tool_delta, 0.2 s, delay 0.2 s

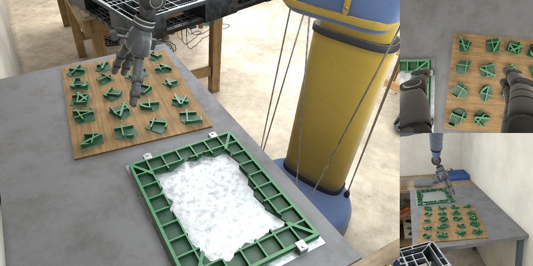R -219 570 890, -35 92 -15, -38 1 93, 152, tips 0 -92 177, 15 90 178, -15 90 178. Base. Camera 754, 0 65 76, 100 0 0

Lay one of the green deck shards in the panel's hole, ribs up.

R514537506499501501500t500500500i500500500m500500500 B500500500
